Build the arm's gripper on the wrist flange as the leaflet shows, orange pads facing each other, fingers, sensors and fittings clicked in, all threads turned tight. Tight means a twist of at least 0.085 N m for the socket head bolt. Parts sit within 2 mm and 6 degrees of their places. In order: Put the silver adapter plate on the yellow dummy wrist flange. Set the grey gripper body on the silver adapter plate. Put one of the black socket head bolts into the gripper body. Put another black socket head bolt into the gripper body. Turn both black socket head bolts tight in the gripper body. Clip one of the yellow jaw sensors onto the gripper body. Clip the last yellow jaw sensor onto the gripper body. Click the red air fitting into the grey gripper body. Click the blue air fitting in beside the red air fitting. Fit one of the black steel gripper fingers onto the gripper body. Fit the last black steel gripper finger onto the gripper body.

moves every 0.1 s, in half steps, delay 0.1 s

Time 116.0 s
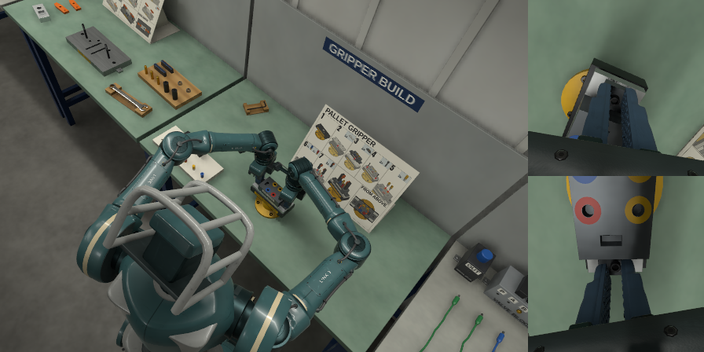C555 R559791421498600499539501592013e588733353 L531792445500600499536501593013e463720420

R501500504502420499500 L498500497501420502500
R501502502500454500500e500492500 L500500497500454500500
R500502500500484500500 L502500499500484500500
R498500501
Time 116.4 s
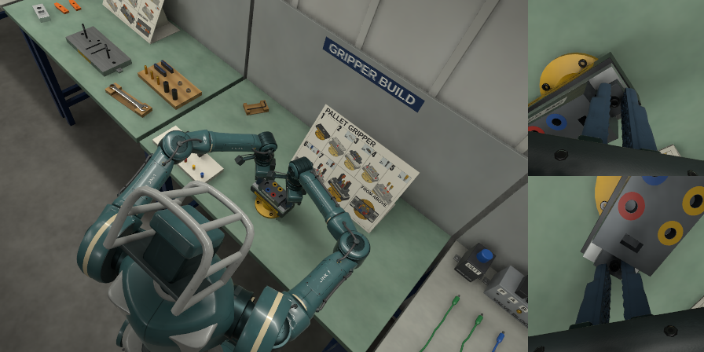C555 R559792421499600499502501600012e588733353 L531792445500600499498501600013e463718419

hold
R498498501500502500488 L502500499500504500487
R498498501500510500500 L502500499500510500500
R500498500501522502500 L500500500500522500500
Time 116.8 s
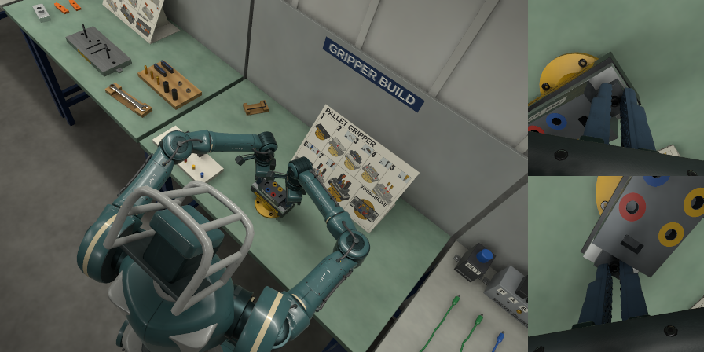C555 R559792421499600499505501600009e587732353 L531792445500600499501501600009e463719419

R499498498501550502500 L501500502499550498500
R498498497500580500500 L502500503499578498500
R498498497500598500500 L502500503500598500500
R496498495500608500500e502498499 L505500504500608500500
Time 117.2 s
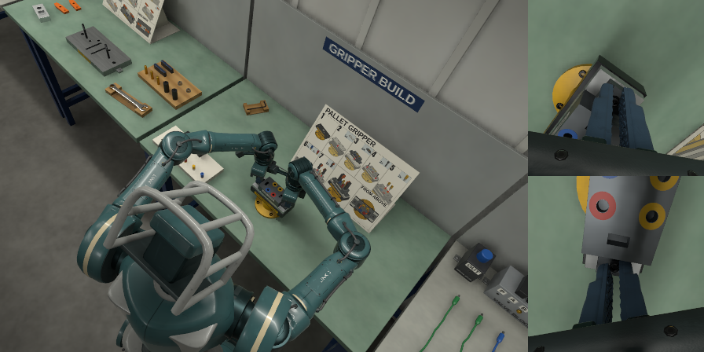C555 R559792421499600499556501583009e588733353 L531792446500600499553501585008e463721420

R495498496500612500500 L505500504500612500500
R493498498500610500500 L507500502500612500500
R493498498500598500500e500496500 L506500501500600500500
R494498499501580502500 L506500501500580500500
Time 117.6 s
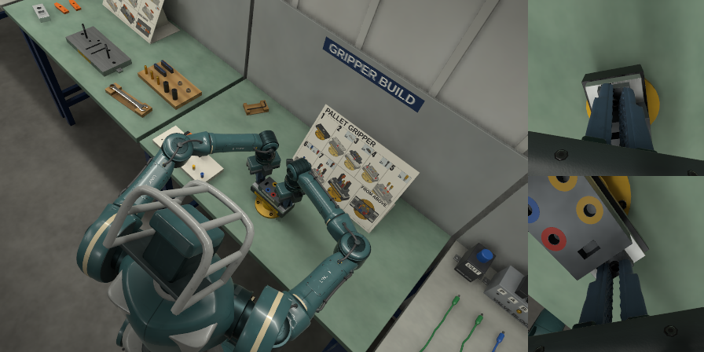C555 R558792420499600499599501517009e588733353 L532792447500600499598500520008e464723420

R494498499501546502500 L504500499499546498500
hold
R497498500498502501500 L502500499500502500500
hold
